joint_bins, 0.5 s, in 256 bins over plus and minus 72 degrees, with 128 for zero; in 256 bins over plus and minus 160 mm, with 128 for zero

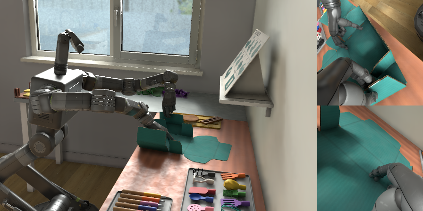R joints 110 20 -116 97 56 -57 95, 575 -24 16, 3 10 -99, 100 0 3, 94, tips 15 -7 124, 23 101 125, 7 101 125, -10 40 66, -21 39 60. L joints 81 36 -50 71 88 -97 -70, 587 236 89, 16 18 -97, 12 97 20, 0, tips 15 -40 124, 24 -52 125, 6 -53 125, -10 -42 56, -22 -41 51. Torso joints 193. Base. Camera 729 -1595 731, -10 95 -30, 99 12 4

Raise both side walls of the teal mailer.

128 128 128 128 128 128 128 208 128 128 128 128 128 128 128 128 128 128 128 128 128 128 128 136 119 119 134 118 121 141 0 128 128 128 128 128 128 128 128 128 128 128 128 128 128 128 128 128 128 128
